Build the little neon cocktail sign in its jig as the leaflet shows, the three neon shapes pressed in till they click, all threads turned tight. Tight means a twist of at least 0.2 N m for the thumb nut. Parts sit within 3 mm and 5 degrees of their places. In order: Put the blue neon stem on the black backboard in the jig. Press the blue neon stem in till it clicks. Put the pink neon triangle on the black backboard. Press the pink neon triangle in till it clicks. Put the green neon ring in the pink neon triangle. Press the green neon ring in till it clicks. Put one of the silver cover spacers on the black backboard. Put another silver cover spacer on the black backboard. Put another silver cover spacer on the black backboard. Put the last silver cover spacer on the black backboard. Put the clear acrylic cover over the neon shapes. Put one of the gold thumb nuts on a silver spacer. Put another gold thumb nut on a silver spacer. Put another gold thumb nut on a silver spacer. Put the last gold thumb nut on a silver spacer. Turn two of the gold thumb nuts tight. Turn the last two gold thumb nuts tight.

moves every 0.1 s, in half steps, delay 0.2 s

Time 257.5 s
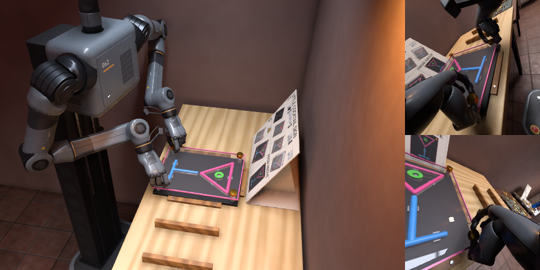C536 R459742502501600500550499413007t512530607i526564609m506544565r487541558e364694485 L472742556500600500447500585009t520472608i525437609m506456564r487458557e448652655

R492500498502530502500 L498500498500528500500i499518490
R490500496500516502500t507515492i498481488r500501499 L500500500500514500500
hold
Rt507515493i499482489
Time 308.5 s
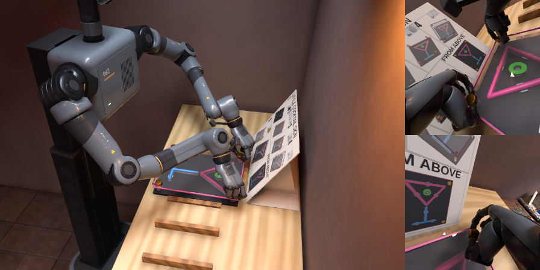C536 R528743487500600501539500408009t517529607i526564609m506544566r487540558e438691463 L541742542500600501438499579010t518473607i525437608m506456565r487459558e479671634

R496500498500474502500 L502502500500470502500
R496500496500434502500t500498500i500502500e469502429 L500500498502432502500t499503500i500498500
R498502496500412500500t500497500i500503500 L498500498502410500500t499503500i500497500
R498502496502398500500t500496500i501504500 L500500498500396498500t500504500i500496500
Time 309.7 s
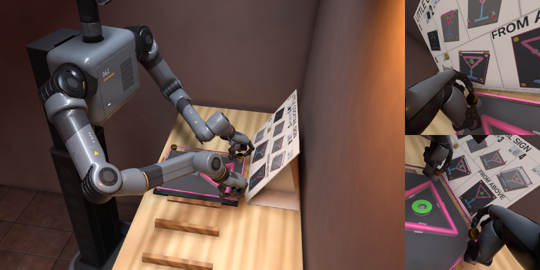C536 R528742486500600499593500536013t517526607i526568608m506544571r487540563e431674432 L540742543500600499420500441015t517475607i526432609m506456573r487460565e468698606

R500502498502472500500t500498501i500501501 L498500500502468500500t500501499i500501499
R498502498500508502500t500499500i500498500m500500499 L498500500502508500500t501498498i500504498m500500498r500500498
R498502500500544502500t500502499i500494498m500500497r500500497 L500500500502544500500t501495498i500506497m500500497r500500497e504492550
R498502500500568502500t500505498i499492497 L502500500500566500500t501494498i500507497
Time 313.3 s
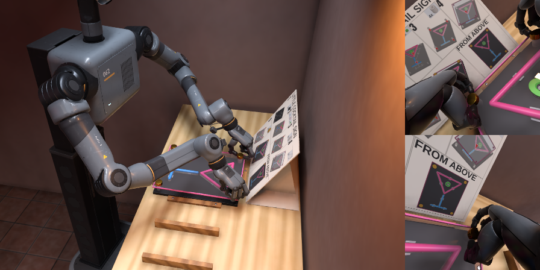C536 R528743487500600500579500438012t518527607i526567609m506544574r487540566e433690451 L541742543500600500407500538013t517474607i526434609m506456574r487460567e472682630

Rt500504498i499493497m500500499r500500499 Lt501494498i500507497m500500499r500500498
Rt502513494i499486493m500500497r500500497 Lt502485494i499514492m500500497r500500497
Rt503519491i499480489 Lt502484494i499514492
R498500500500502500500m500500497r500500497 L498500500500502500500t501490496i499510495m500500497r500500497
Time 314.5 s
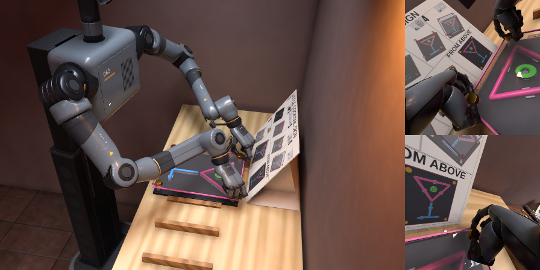C536 R528743487500600500550500413008t513530607i526564609m506544566r487540558e438691462 L541742543500600500428500570010t519472607i525437608m506456566r487459558e478672635

R494500498500540500500t509517491i499481488m500501498r500501499 L498500498500538502500m500499498r500499499
R492500498500536502500 L498500498500536500500r500498499
R492500498500524502500t509517492i499482489r500501499 L498500498500524500500
Rt508516492r500501499
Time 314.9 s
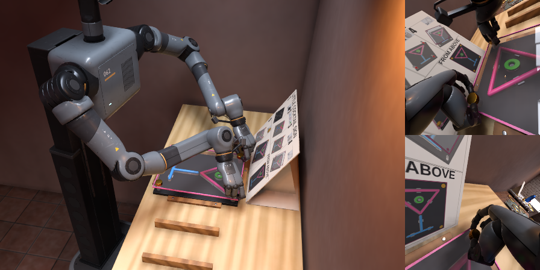C536 R529743488501600500528500404007t513530607i526564609m506545564r487541557e440691468 L542742543500600500447500585010t519472607i525437608m506455564r487458557e483665635

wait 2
Rt504508497i499490496 Lt499491497i499509496
Rt499500500i500499500 Lt500499500i500501500
Rt499499500i500501500 Lt500501500i500499500
Rt499498500i500502500 Lt500502500i500498500
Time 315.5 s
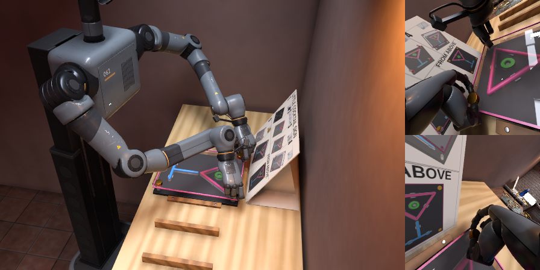C536 R529743488501600500522499402008t515530607i526564609m506545563r486543556e442691472 L542742543500600500452500588011t520473607i525436609m506455563r486457556e485662635

Rt500498500i500502499 Lt499503500i500498500
Rt500497501i500502500 Lt500503500i500497500
Rt500496500i500504500 Lt500504500i500496500
Rt500496501
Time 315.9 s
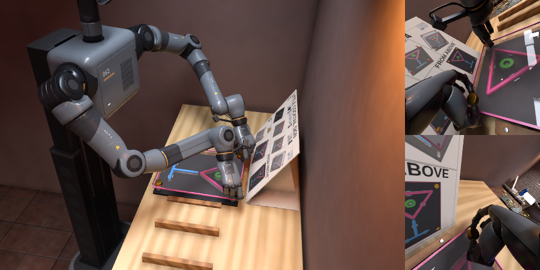C536 R527743487500600500521500402012t514528607i526567609m506545563r486543556e441691471 L541742542500600500453500588014t520475607i526434608m506455563r486457556e485662634

R500500502i500502500 L500500502
Rt500498500 Lt500501500
R500500500500480500500t500499499e493500474 L498502500500480500500t500499500
R500502498500446500500 L498502500502446500500t497498500i500499501m500501512r500503510
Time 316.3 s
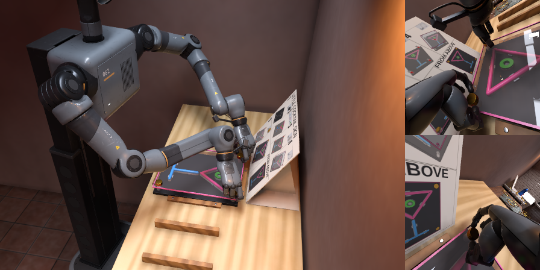C536 R527743487500600500521500402017t514524608i526570609m506545563r486543556e441691472 L541742543500600500453500588019t520479607i526431608m506455563r486457556e485662634

R498500492500420500500 L496500498502420500500i500501500m500501511
R496500492502408500500t500501500e458492404 L498500500502408498500t498496499i500504499m500501506r500502506
R498502494502424500500m500500501r500499501e467484421 L498500500500422498500t499500500i500499501m500500503r500500503
R500502498502460500500t501500500m500499503r500499503 L500500500500456498500r500500502
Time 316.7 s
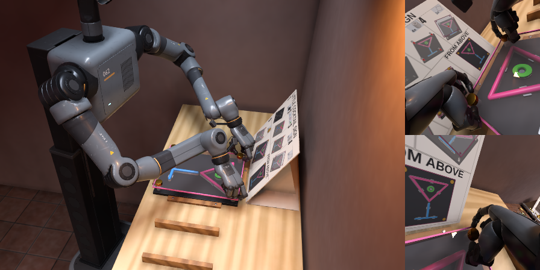C536 R528742487500600499560500420017t514524607i526570609m506545563r486543556e437691461 L541742543499600500421499561017t518477607i526431608m506456573r487460565e478672634

hold
L502502504i500499500
R500500502500500500500t503504500i500495500m500500509r500499508 Lt500496500i499505500
Rt502504501
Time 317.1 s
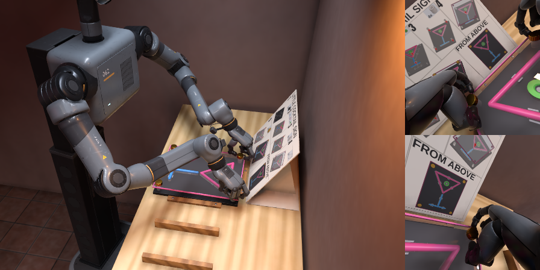C536 R527743486500600500579500438016t515524607i526570609m506544566r487542559e433689451 L541742543500600500407500537017t517477607i526431609m506457575r487460567e472682630

Ri500495500m500500507 Lt500496500
Rt501502500i500501500r500500502 Lt500500501i499505500
R500502500 Lt501499499i500503499
Rt501499499i500497499 Lt501490496i499510495m500500498r500500497
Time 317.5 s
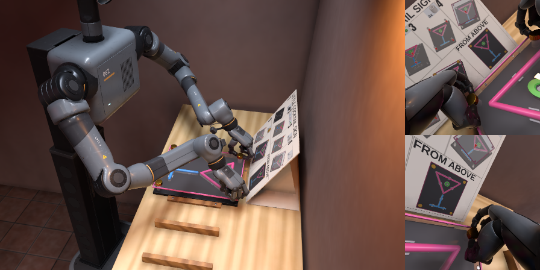C536 R528742486500600500579500438011t517527608i526567609m506544574r487540566e432689451 L541742543500600500407500537012t517474608i526435609m506457575r487460567e472682630

Rt501507497i499488496m500500498r500500498 Lt503482492i499516490m500500497
Rt502516493i499482491m500500497r500500497 L500500500t503480492i499518489r500500497
R498500500500506500500t502519491i498481489 L500498500500508500500t503479491i498520489m500500497r500500497
R498498502500522500500m500500497r500500497 L500500500500522500500m500500497r500500497
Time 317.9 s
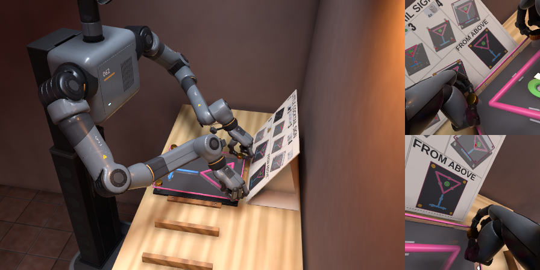C536 R528743486500600500579500438009t518528607i526565608m506544574r487540566e433689451 L541742543500600500407500537009t517473607i525437608m506456573r487460564e472682630

R498498502500534500500t503520491i498480489m500500497r500500497 L500500498500532500500m500500497r500500497
R498498500500538500500m500500497 L500500498500538500500m500500497r500500497
R496498500500538500500m500500497r500500497 L500502498500540500500t501480491i498519489m500500497
R496500500500538500500 L500502498500540500500t500481491i498518489m500500497r500499497
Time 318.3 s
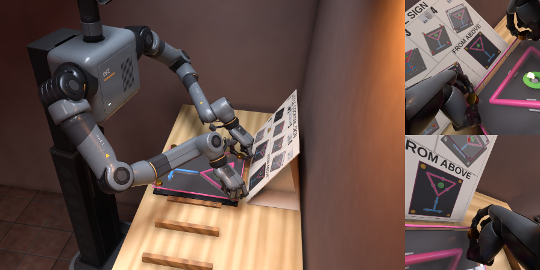C536 R528743487500600500567500426008t514530607i526565608m506544570r487540562e434690455 L541742543500600500415500552010t519473608i525437609m506456569r487460561e474679632

R496500500500538502500t508518491m500500497r500501497 L500502498500538502500m500500497
R496500500500540502500e521500535 L500502498500540502500t499481492i499518490m500500497
R494500500500540502500m500500497r500501498 L500502500500540500500m500499498r500499499
R494500500500540502500 L502502500500540500500
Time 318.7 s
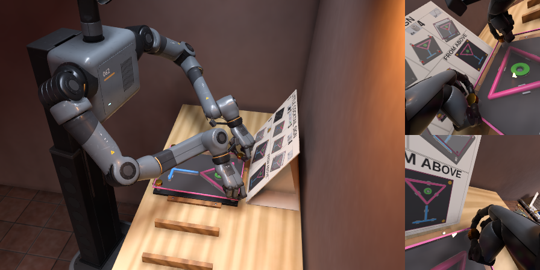C536 R528743487500600500545500411007t512530607i526565609m506544567r487541559e437692463 L541742542500600500432500574010t520473608i525437609m506456565r487459558e479671634

R494500500500534502500 L504502502500532500500
Rt511517491i498481489m500501499r500501499 Lt498482492i499516490r500499499
R494500500498508500500 L502502500502506500500i499516491
Rt512516492
